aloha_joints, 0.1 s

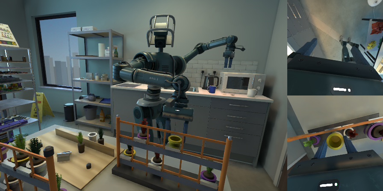R joints 75 66 -81 83 70 -83 87, 503 -484 209, 10 -23 -97, -93 -37 -1, 52. L joints -21 125 33 89 122 -97 18, 419 405 485, 0 0 -100, 0 -100 0, 110. Torso joints 482. Base. Camera 759 -928 482, -68 70 -22, 71 70 3
[-0.366, 2.173, 0.580, 1.559, 2.131, -1.700, 0.309, 1.00, 1.301, 1.146, -1.409, 1.443, 1.220, -1.449, 1.518, 0.48, 0.482, 0.000, 0.000, 0.000]

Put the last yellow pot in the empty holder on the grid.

[-0.366, 2.173, 0.580, 1.559, 2.131, -1.700, 0.309, 1.00, 1.277, 1.141, -1.413, 1.436, 1.211, -1.421, 1.524, 0.44, 0.482, 0.000, 0.000, 0.000]
